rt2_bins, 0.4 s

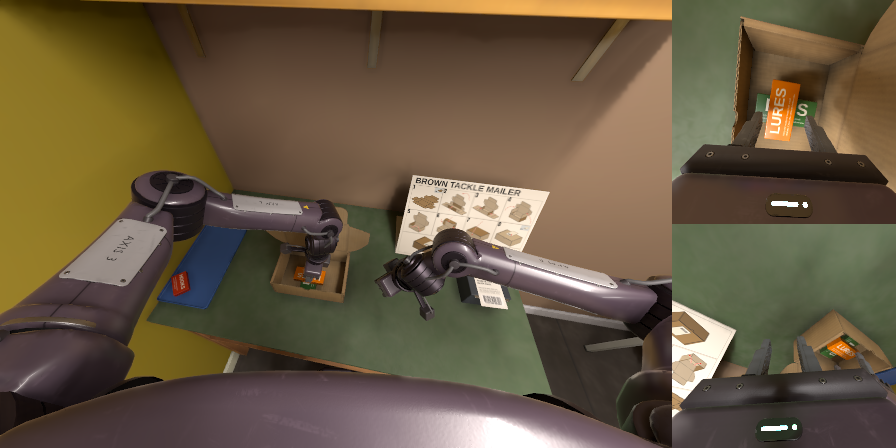R 408 -134 151, 36 15 -92, -54 84 -7, 36. L 466 98 81, 10 23 -97, 99 -6 9, 61. Base. Head 2 52. Camera 132 0 759, 61 2 -79, 4 -100 0

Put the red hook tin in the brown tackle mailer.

0 128 128 128 128 128 128 171 127 166 150 110 110 182 115 128 128 128 128 128
